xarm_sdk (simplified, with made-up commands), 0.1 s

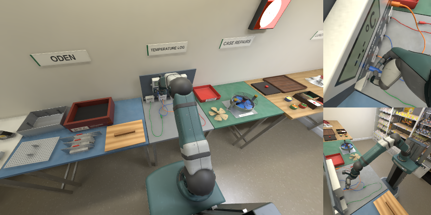R 777 -14 143, 55 54 -64, -2 -76 -65, 2, tips 17 33 107, 18 55 110, 6 45 63. Base. Camera 16 152 794, 65 -18 -74, -26 -97 0
arm.set_servo_cartesian([776.7, -14.1, 142.7, -134.5, -23.9, -23.6])
arm.set_gripper_position(21)
arm.move_thumb(17.2, 32.6, 107.2)
arm.move_index(18.4, 54.9, 110.0)
arm.move_middle(6.4, 45.1, 62.9)
base.move(0.0, 0.0, 0.0)

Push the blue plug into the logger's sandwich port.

arm.set_servo_cartesian([779.3, -13.9, 142.5, -134.6, -23.9, -23.6])
arm.set_gripper_position(0)
arm.move_thumb(18.2, 42.6, 101.2)
arm.move_index(22.4, 38.9, 100.0)
arm.move_middle(6.4, 44.8, 63.3)
base.move(0.1, 0.0, 0.0)
